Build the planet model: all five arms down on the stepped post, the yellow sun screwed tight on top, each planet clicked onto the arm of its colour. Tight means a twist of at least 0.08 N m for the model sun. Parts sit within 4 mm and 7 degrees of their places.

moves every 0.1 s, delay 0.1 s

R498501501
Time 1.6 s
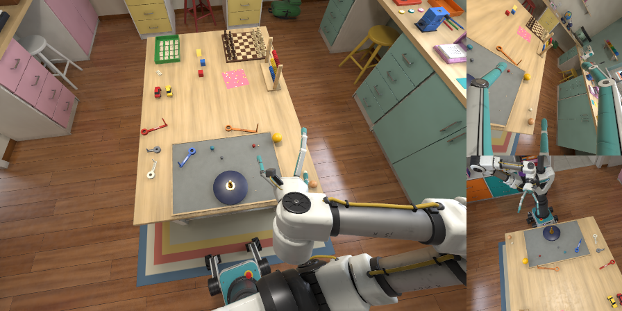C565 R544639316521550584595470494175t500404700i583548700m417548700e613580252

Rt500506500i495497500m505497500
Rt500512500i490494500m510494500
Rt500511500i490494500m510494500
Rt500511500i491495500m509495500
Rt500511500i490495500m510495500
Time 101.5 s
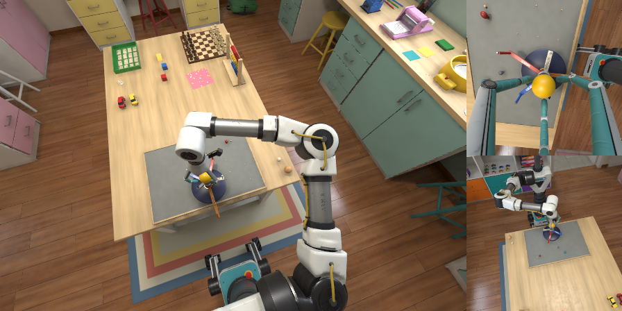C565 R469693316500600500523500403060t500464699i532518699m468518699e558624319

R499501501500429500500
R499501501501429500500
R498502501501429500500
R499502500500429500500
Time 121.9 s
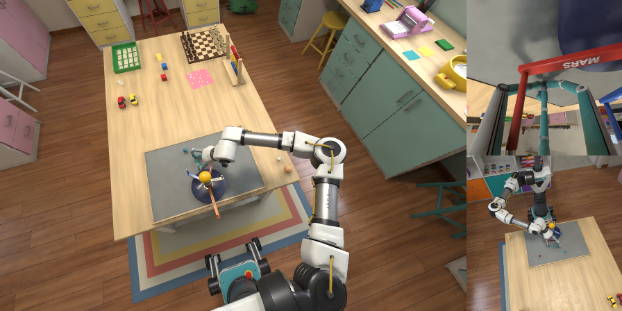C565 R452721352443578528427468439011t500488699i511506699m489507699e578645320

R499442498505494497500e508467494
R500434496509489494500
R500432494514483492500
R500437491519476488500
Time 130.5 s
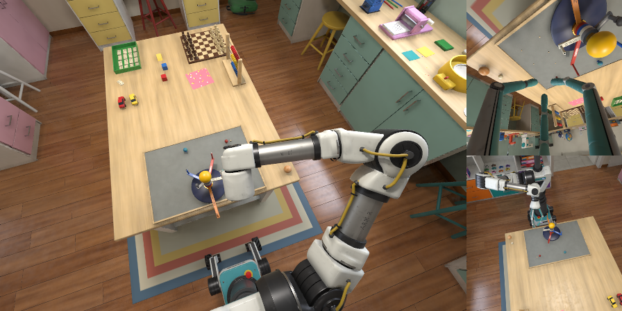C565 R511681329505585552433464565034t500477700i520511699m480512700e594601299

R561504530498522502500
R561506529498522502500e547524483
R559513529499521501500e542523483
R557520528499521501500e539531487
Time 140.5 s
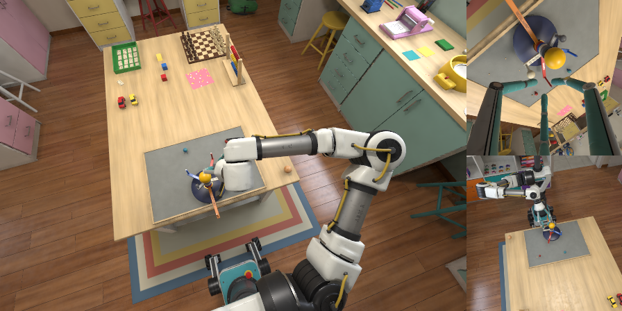C565 R481682325472586542457449574034t500477699i521512699m480512700e589612307

R484496513486540522500
R484498513486540522500
R485499514486540522500
R485501513485540522500
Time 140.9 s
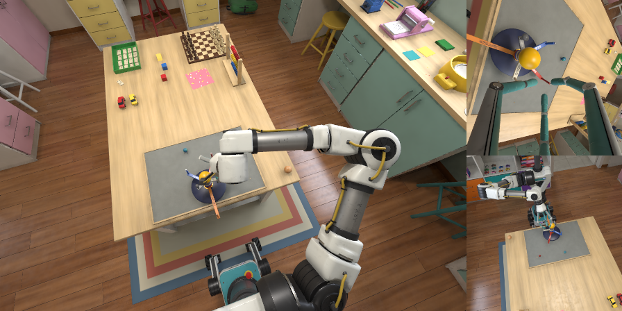C565 R477681329470586542507458591034t500477699i521512699m480512700e586612308

R485501513485540522500e495501502
R484502513485540522500
R484502513484541522500
R484502513484540521500
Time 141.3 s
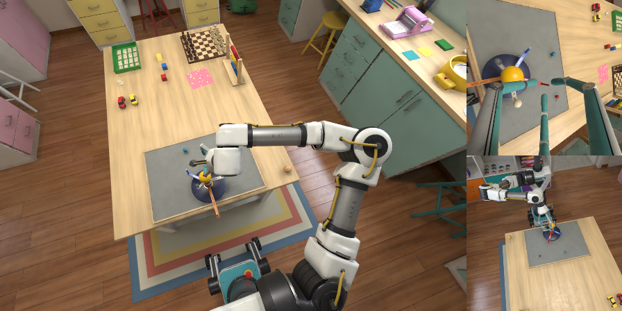C565 R472681334468585541550478584034t500477699i521512699m480512700e583613311

R484502514484540521500
R485502513484540521500e494503503
R485501513484540522500e495502502
R485502513483540522500
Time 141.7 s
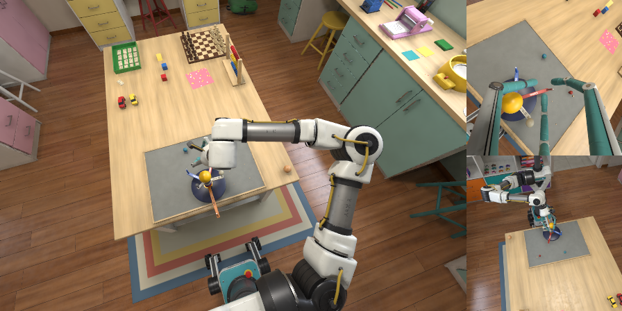C565 R467681338466585541584508554034t500477699i521512699m480512700e579615312

R485502513483540521500
R484502513482540521500
R484501513482540521500
R484501513482540521500e494504503
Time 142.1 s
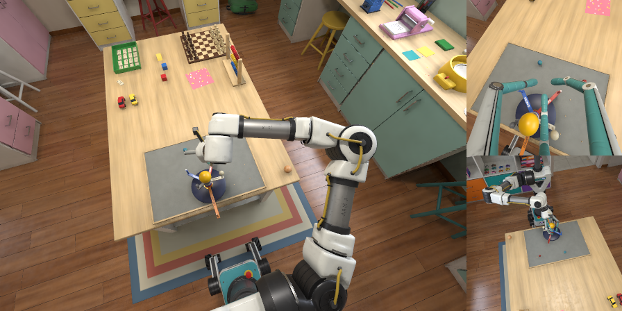C565 R462681342464584539592539502034t500477699i521512699m480512700e577617314

R484502513482539521500e495502502
R484502513482539520500
R485502513482539520500
R485502514482540520500
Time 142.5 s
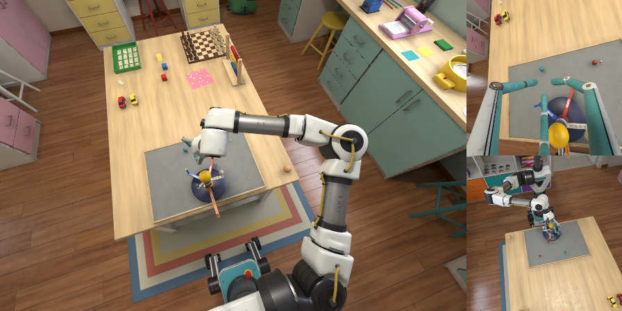C565 R457682347462584539571553455034t500477699i521512699m480512700e573618316

R484502513481540520500
R484501513481539520500
R485502513481539520500e495502502
R485502513481539520500
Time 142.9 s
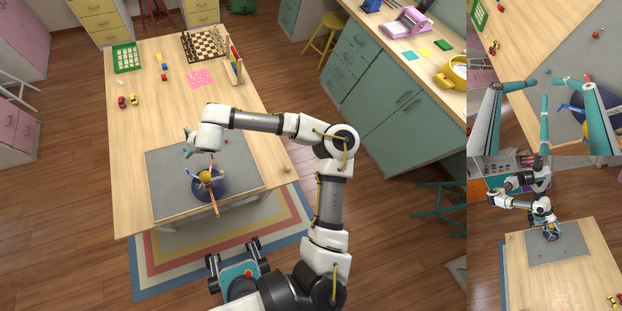C565 R452681350460583538530551420034t500477699i521512699m480512700e570620317

R485502513480539520500
R484501513480539520500
R484503513479539520500
R484506513479539520500
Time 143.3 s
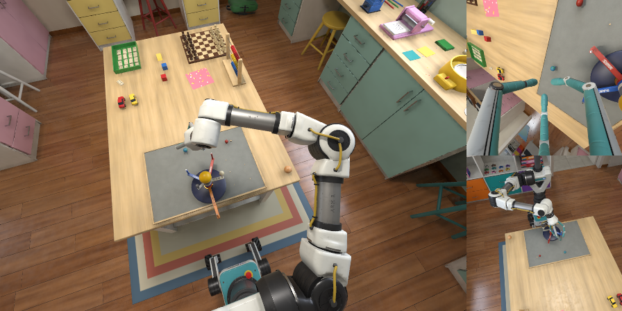C565 R448681353458583538487536407034t500477699i521512699m480512700e566621317

R484510514479539520500
R485514513479539520500e493507503
R485521513479539520500
R485530513479538519500
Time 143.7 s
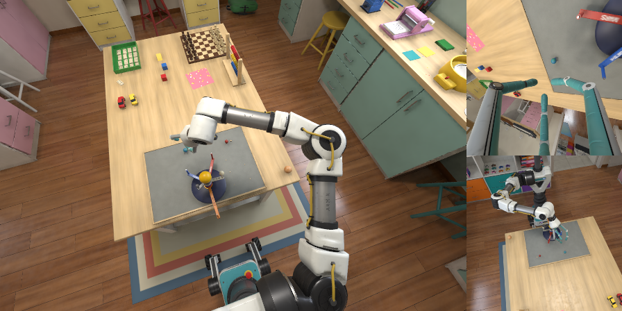C565 R444684357456582537443506418034t500477699i521512699m480512700e563624318

R485544513479536518500
R486557512481533517500
R489565509485526513500
R492566506490518509500e495530506
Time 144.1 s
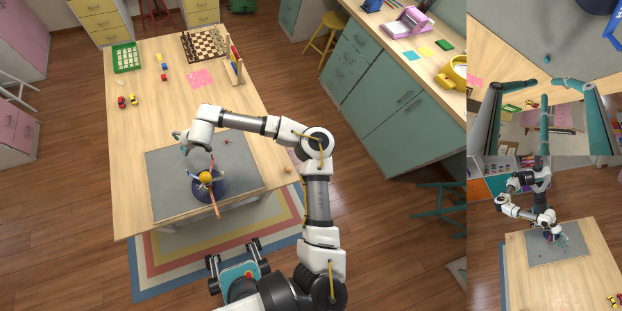C565 R439700360454581536418477447034t500477699i521512699m480512700e559633321

R495557504494511506500e497524504
R497544502
R498527501
R499515500
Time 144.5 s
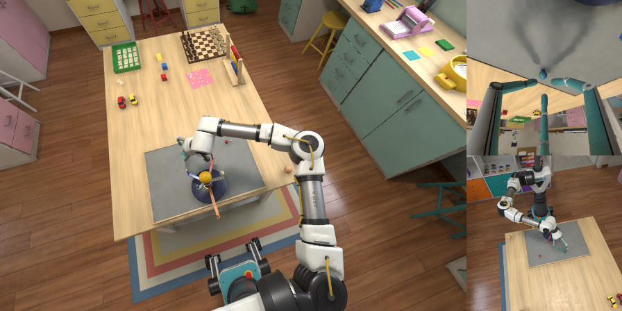C565 R438716361453581536415470457034t500477699i521512699m480512700e557640322

R499507501
hold
hold
hold
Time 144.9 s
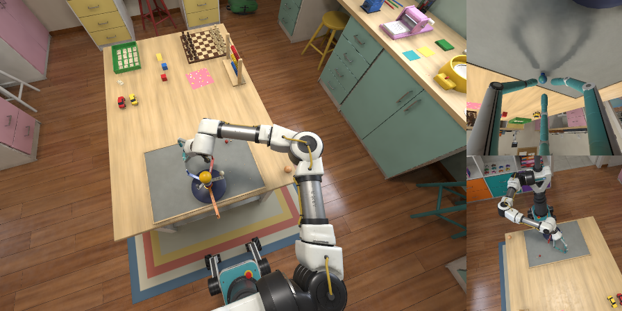C565 R438717361453581536415470457034t500477699i521512699m480512700e557641322

hold
R498510502
R496517504
R495522505
R495521506
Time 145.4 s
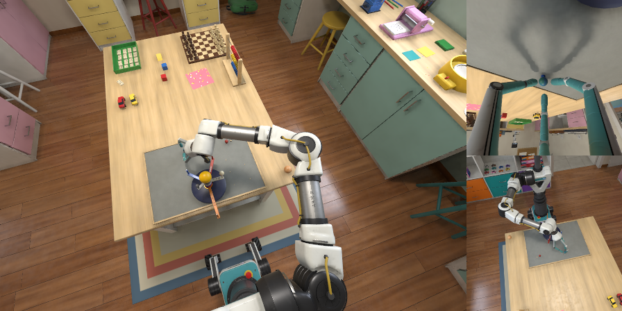C565 R437722362453581536415470457034t500477699i521512699m480512700e556643322

R496514504
hold
hold
hold
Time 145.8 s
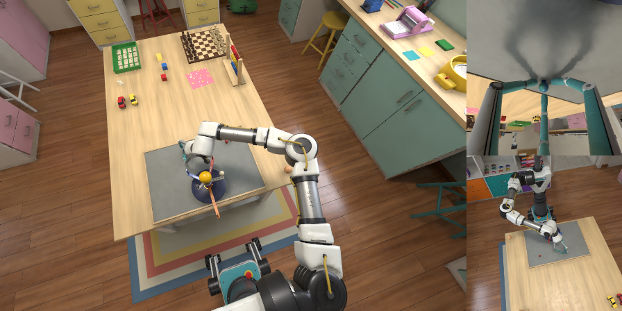C565 R437724363453581536415470457034t500477699i521512699m480512700e555645323

hold
Rt500504500i496498500m505497499
hold
Rt500504500i496498500m504497500
Rt500504500i496498500m503498500
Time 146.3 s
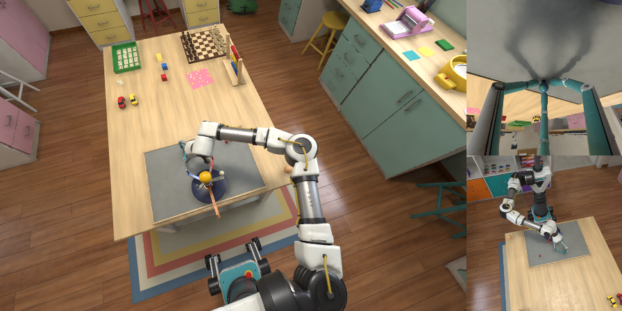C565 R437724363453581536415470457025t500481699i517510699m484509699e555645323

R499502501t500504500m503498500
Rt500504500i496498500m504498500
R499500501t500499500i496498500m499500500
R499496501t500503499i495497498m505497498
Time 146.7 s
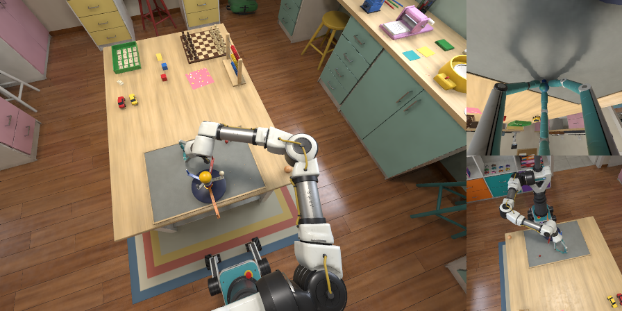C565 R437724363453581536415470457021t500482700i514508700m485509700e555645323

R499488500t500509497i490494496m512493495
R499478500i491495496
R500466498
R501454496499499499500e508475497
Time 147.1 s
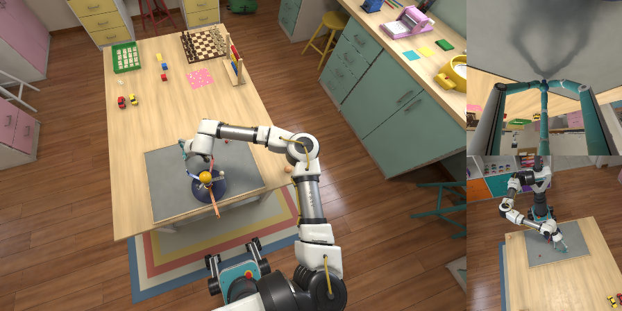C565 R437717363453581536415470457018t500484699i513508699m486508699e556642322

R502446492499497499500i491494497e512469495
R504442486499495499500e516469494
R507446477499491499500
R511454467499488499500
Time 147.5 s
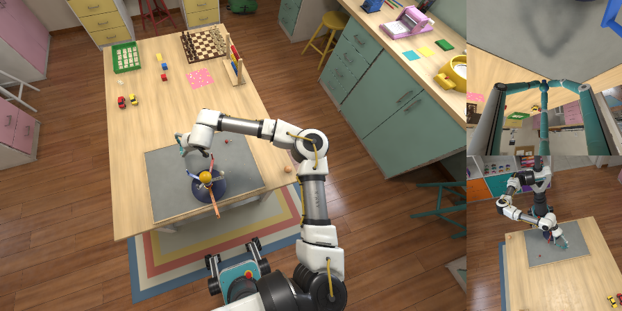C565 R439699359452581534417471453018t500484699i513508699m487508699e560633321

R514466457499485499500
R516480449500482500500
R517491445500480500500m510493497
R518501445500480500500
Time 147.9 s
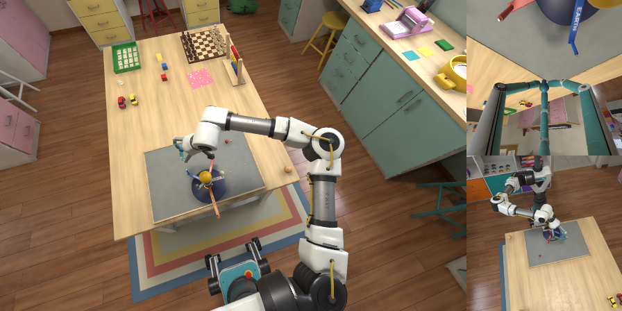C565 R443690343447581524427471438018t500484699i513508699m487508699e570631320

R515506453500483500500t500510497i488493496m512491496e529506496
R511509465500487501500t500508497i491495496m509493496e523505496
R507509478499492501500e516504497
R503508488499495500500t500508498m510493496e510505499
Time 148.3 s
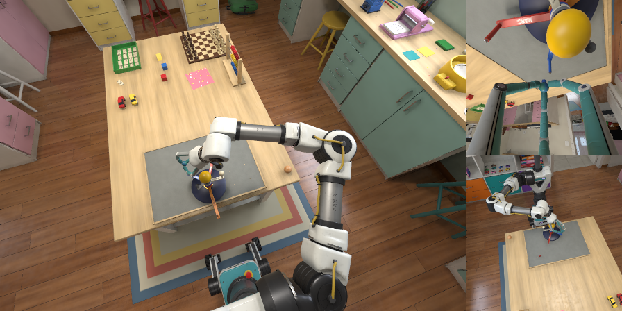C565 R447691329443581516438471427018t500484699i513508699m486508699e577633319

Re506502499
hold
hold
R499502500
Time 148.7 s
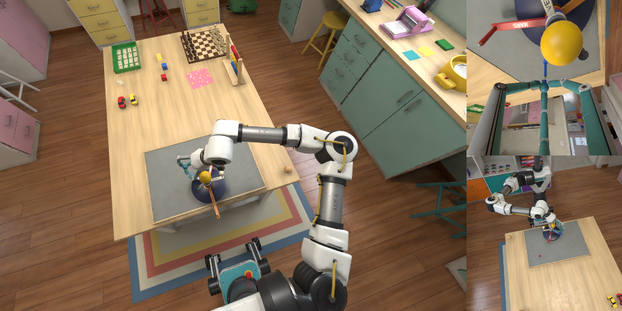C565 R448692328443581514440471426018t500484699i513508698m486508699e577633319

hold
hold
hold
R498504499501500501500
R498507498503500502500
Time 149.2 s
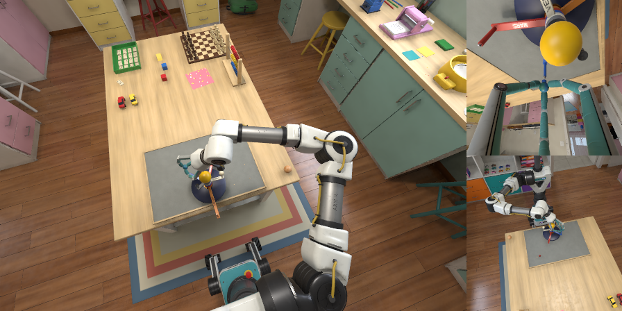C565 R448693327442580515440471426018t500484699i513508698m486508699e577633319

R499508498504500503500
R499508498
R499508499502500502500
R498509500
